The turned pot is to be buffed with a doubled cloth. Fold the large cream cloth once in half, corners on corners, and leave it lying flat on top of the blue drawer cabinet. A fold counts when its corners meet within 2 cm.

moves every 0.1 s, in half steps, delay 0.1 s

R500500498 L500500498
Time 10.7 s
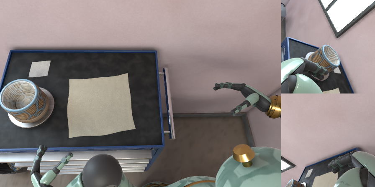C564 R566633312403508478481529594080t513490603i518589604m503590605e649645262 L449648275530508595589461475081t513510603i518411604m503411605e487606257

Lm500501500
Li498500500m500516499
Li497500500m500537488
Li496500500m501547468
Li497500500m502535463
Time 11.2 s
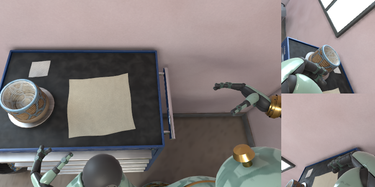C564 R566633312403508478481529594080t513490603i518589604m503590605e649645262 L449648275530508595589461475068t513510603i515411604m504448593e487606257

R501500496
Li499500500
Lm500501494
Lm500500496
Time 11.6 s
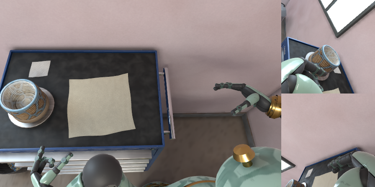C564 R566633312403508478481529594080t513490603i518589604m503590605e649646262 L449648275530508595589461475061t513511603i513411604m505464566e487606257

Rm500499500 Lm500500497
Ri498500500m500484499
Ri496500500m500463488
Ri496500500m501453468
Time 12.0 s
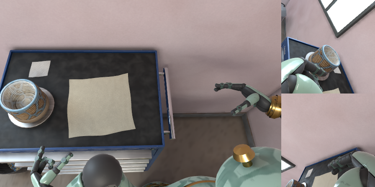C564 R566633312403508478481529594078t513490603i516589604m503571603e649646262 L449648275530508595589461475061t513511603i513411604m505464563e487606257

Ri497500500m502465463
hold
hold
Rm500498494
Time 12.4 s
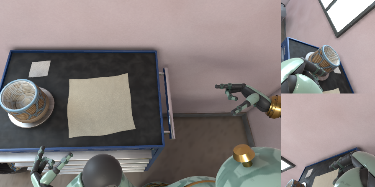C564 R566633312403508478481529594060t513489603i513589604m505537567e649646262 L449648275530508595589461475061t513511603i513411604m505464563e487606257

Rt500501500m500500495 Lt500499500i500501500
R497502496t500509501i500492501m500500497 L502502502501504496500t500491501i500509501
R493506495502500498500t500514501i500489501 L506506511502508489500t500488501i500512501
R487510496503500495500t500515501i500486501 L508512523505512483500t500485501i500515501
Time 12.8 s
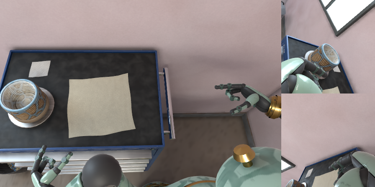C564 R566634311403509478482529594049t513497604i513581605m505536563e649645262 L450648276533506594586458472049t513503604i513420605m505464563e487606258

R481516495505500493500t500502500i500497500 L512518532508518476500t500497501i500503501
R474522493505498493500t500513500i500486500m500500498 L516526544511522470500t500486500i500514500m500500498
R470526491506498491500t500504500i500496500m500500499 L522530553518522462500t500496500i500503500m500500499
R468528492506500491500t500513500i500488500 L525534557523520459500t500499499
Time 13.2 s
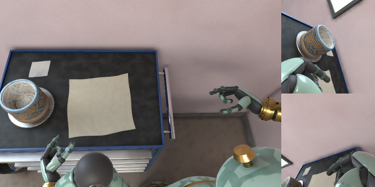C564 R560639311404515478482526595031t513509605i513569605m505536562e648644265 L454653286547488588569443455030t513491605i513432606m505464562e481609259

R466530492506500489500t502528494i502474494m500500498 L527536558527516458500t500500499i500502500m500500501
R466532492508500488500t500498500i500502500m500500501 L525536558531508460500t500500499i500499500
R468532492508500488500 L521536557531500460500t500499500
R468530492506498489500 L514534552531494460500
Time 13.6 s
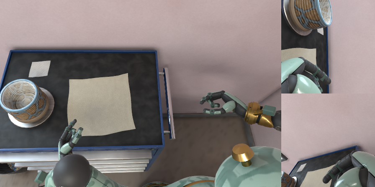C564 R553646309405525479484522596022t513516605i513564605m505536562e645639268 L459660300544453577546438437032t513492604i513430606m505464562e468617258

R470530491506498491500 L507532550532488462500
R472530491506500491500 L498526545530482462500
R474530491506500491500 L491516538527478460500
R474528493506498491500 L483506530523476461500
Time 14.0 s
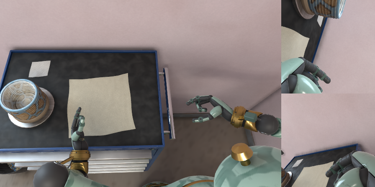C564 R546653308408533479485519597032t513509605i513570606m505536562e640634271 L458665310516427566536442427033t513492604i513430606m505464562e455632255

R476526492506498491500 L476498525521472462500
R478526492506500491500 L471494520517470460500
R478526492507500493500 L466496512515472459500
R479524494505500493500 L465498506513472459500
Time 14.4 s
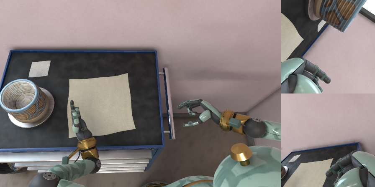C564 R540659307410540480485515598032t513509605i513570606m505536562e635633277 L450664315479418554534442426033t513492604i513430606m505464562e449643251

R479522494505500493500 L462502503511472459500
R480522493505500493500 L459506497511472457500
R482524493505498493500 L460512493508474456500
R482522493505498493500 L461516489506474454500
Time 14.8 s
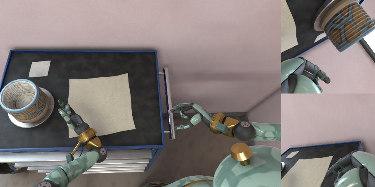C564 R535664306413546481486513598032t513509605i513570606m505536562e631634282 L439666315442428539530437428033t513492604i513430606m505464562e447652247

R482522493505500493500 L465518484506476454500
R483522495505500493500 L468520481506478452500
R483522495505500493500 L470524481504480453500
R484522493505500493500 L474528478504482453500e496536480
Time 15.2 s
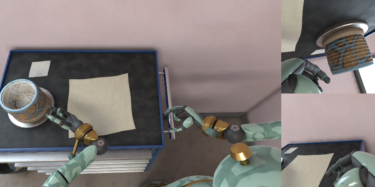C564 R531669306416551483486510598032t513509605i513570606m505536562e625635287 L431672311415453524518431430033t513492604i513430606m505464562e446659243

R484520493505500493500 L478528478505482450500
R485520495505500495500 L485528476505486450500
R485520495505498495500 L492524477507488450500e503528481
R487520494503498493500 L496516476507490450500e503518483
